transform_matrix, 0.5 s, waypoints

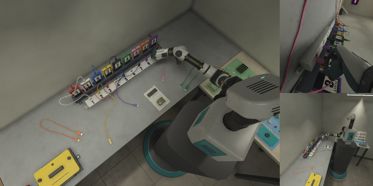R 553 -377 69, 86 -22 -46, 25 97 1, 0, tips 17 37 105, 19 53 107, 7 45 63, -10 42 56, -22 42 51. Base. Camera 180 305 1143, 22 -31 -93, -80 -60 1
matrix: -0.447 0.248 0.859 0.553 0.123 0.969 -0.215 -0.377 -0.886 0.010 -0.464 0.069; gripper: 0.000; thumb: 0.017 0.037 0.105; index: 0.019 0.053 0.107; middle: 0.007 0.045 0.063; ring: -0.010 0.042 0.056; little: -0.022 0.042 0.051
base: 0.000 0.000 0.000

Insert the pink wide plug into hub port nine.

matrix: -0.447 0.248 0.860 0.552 0.126 0.969 -0.214 -0.377 -0.886 0.012 -0.464 0.067; thumb: 0.018 0.038 0.105; index: 0.019 0.051 0.106; middle: 0.007 0.045 0.065; ring: -0.010 0.042 0.058; little: -0.022 0.041 0.052
